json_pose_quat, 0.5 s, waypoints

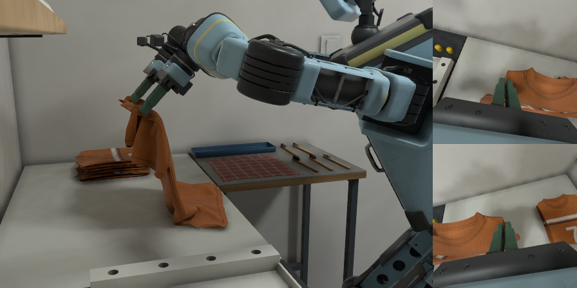R 722 86 1080, 59 35 -73, 50 -87 -1, 4. L 611 286 1086, 62 27 -73, 44 -90 4, 4. Base. Camera 207 1278 1251, 23 -95 -23, -97 -23 -1
{"right": {"position": [0.722, 0.086, 1.080], "rotation": [0.100, -0.900, -0.238, -0.352], "gripper": 0.004}, "left": {"position": [0.611, 0.286, 1.086], "rotation": [0.062, -0.905, -0.220, -0.359], "gripper": 0.004}, "base": [0.000, 0.000, 0.000]}

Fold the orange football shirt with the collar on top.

{"right": {"position": [0.751, 0.100, 1.048], "rotation": [0.092, -0.894, -0.235, -0.371], "gripper": 0.000}, "left": {"position": [0.639, 0.302, 1.051], "rotation": [0.091, -0.896, -0.228, -0.370], "gripper": 0.000}}
